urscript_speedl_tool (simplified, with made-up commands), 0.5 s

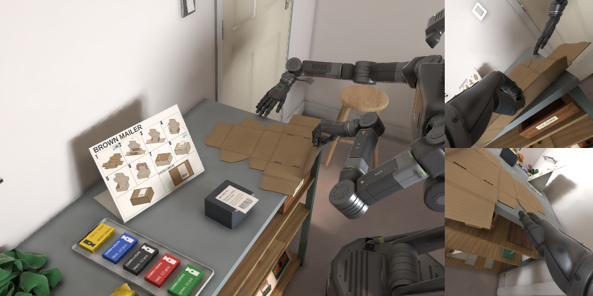R 238 1074 1725, -13 98 -14, -66 -19 -72, 30, tips 55 104 75, 27 143 97, 5 153 102, -18 144 98, -39 119 90. L 366 995 1403, -38 91 14, 75 40 -52, 0, tips 16 -39 124, 21 -54 126, 4 -52 124, -13 -49 122, -27 -52 110. Base. Camera 1831, 0 59 81, 100 0 0

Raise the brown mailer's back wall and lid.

right: speedl(in_tool([0.000, 0.000, 0.000, 0.00, 0.00, 0.00]), a=5)
right: rq_move(175)
right: set_thumb([0.000, 0.000, 0.000])
right: set_index([0.000, 0.000, 0.000])
right: set_middle([0.000, 0.000, 0.000])
right: set_ring([0.000, 0.000, 0.000])
right: set_little([0.000, 0.000, 0.000])
left: speedl(in_tool([-0.005, -0.019, -0.029, -0.09, 0.02, 0.00]), a=5)
left: rq_move(255)
left: set_thumb([0.004, -0.033, -0.023])
left: set_index([-0.002, 0.024, -0.015])
left: set_middle([0.000, 0.012, -0.006])
left: set_ring([0.004, 0.012, -0.007])
left: set_little([0.000, 0.000, 0.000])
set_base([0.000, 0.000, 0.000])
